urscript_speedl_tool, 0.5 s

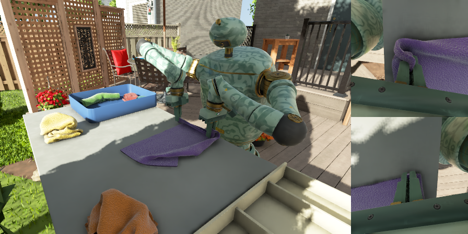R 16 399 920, 5 99 -9, 72 3 69, 3. L 149 404 767, -6 100 7, -83 -2 -56, 4. Base. Camera 1232, 0 39 92, 100 -1 0

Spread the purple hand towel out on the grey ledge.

speedl(in_tool([0.001, 0.001, 0.000, 0.00, 0.00, 0.00]), a=5) # right
rq_move(251) # right
speedl(in_tool([-0.001, -0.004, -0.015, 0.01, 0.00, -0.01]), a=5) # left
rq_move(189) # left
set_base([0.000, 0.000, 0.000])
